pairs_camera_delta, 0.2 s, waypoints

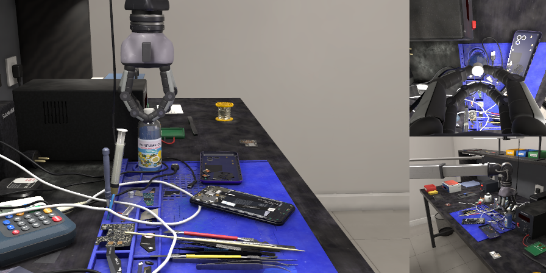R -103 -40 837, -2 96 29, 100 0 8, 13, tips 18 -14 145, 18 15 145, -18 5 143, -18 -5 143. Camera 1087, 1 -96 -27

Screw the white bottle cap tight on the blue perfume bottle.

position x=-1 y=+1 z=+0 rotation rx=-0.1 ry=+5.0 rz=+1.7 grip=-13 thumb thumb_x=+0 thumb_y=+30 thumb_z=-17 index index_x=+0 index_y=-43 index_z=-28 middle middle_x=+0 middle_y=-34 middle_z=-26 ring ring_x=+0 ring_y=+34 ring_z=-25
